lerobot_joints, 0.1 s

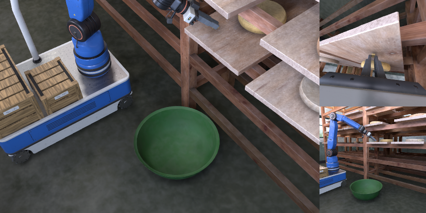R joints 67 6 113 67 30 -87, 670 -701 801, 68 -43 -60, 52 85 -2, 12. Camera -231 -1722 1859, 32 56 -77, 83 -55 -6
{"j1.pos": 67.4, "j2.pos": 6.3, "j3.pos": 112.8, "j4.pos": 66.6, "j5.pos": 30.4, "j6.pos": -87.4, "grip.pos": 9}

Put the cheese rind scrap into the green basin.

{"j1.pos": 70.4, "j2.pos": 4.7, "j3.pos": 113.3, "j4.pos": 65.3, "j5.pos": 32.0, "j6.pos": -86.0, "grip.pos": 7}
